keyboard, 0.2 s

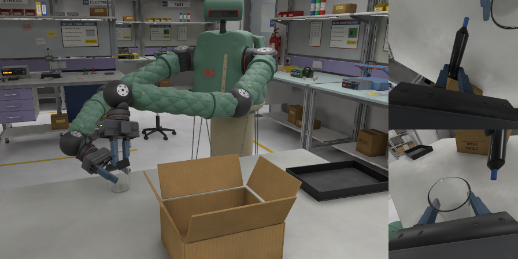R -249 467 1051, 85 42 -32, -35 0 -94, 69. L -216 371 926, 9 88 -46, 77 23 59, 22. Camera 1379, 0 28 96, 100 0 0

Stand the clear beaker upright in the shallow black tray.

R> x4 L> a11 r15 w17 k3 e7 l4 x22
